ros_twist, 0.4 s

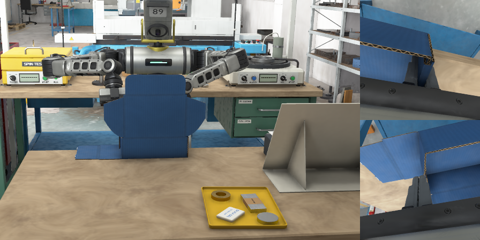R 511 -174 957, 48 8 -88, -10 99 4, 0. L 514 75 878, 14 1 -99, -4 100 0, 9. Base. Camera 2269 -108 1433, -96 9 -26, 9 100 2

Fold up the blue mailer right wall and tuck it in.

right_twist: {linear: {x: -0.141, y: -0.120, z: -0.153}, angular: {x: 0.35, y: -0.50, z: 0.18}}
right_gripper: {position: 0.000}
left_twist: {linear: {x: 0.001, y: 0.001, z: -0.002}, angular: {x: -0.01, y: -0.01, z: 0.01}}
left_gripper: {position: 0.000}
cmd_vel: {linear: {x: 0.000, y: 0.000}, angular: {z: 0.000}}
